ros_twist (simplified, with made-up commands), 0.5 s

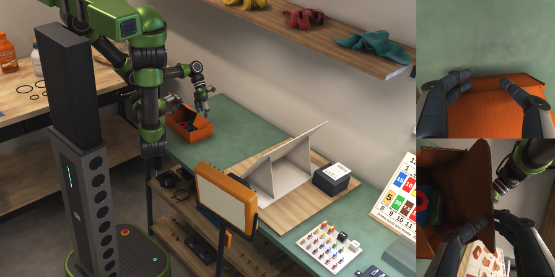R 452 3 198, 98 -16 -10, 10 -1 100, 0, tips 0 -3 142, 12 12 145, -12 12 146. L 614 -8 79, 6 -7 -100, -32 -95 5, 49, tips 0 34 146, 12 -33 147, -12 -32 147. Base. Camera -791 -1330 1315, 60 54 -59, 70 -72 5

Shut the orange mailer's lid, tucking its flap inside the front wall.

right_twist: {linear: {x: -0.005, y: 0.003, z: -0.026}, angular: {x: -0.12, y: -0.75, z: 0.00}}
right_gripper: {position: 0.000}
right_thumb: {thumb_x: 0.000, thumb_y: -0.002, thumb_z: 0.002}
right_index: {index_x: 0.000, index_y: -0.002, index_z: -0.002}
right_middle: {middle_x: 0.000, middle_y: -0.002, middle_z: -0.001}
left_twist: {linear: {x: -0.005, y: 0.002, z: -0.001}, angular: {x: 0.02, y: 0.00, z: 0.00}}
left_gripper: {position: 0.049}
left_thumb: {thumb_x: 0.000, thumb_y: 0.000, thumb_z: 0.000}
left_index: {index_x: 0.000, index_y: 0.000, index_z: 0.000}
left_middle: {middle_x: 0.000, middle_y: 0.000, middle_z: 0.000}
cmd_vel: {linear: {x: 0.000, y: 0.000}, angular: {z: 0.000}}
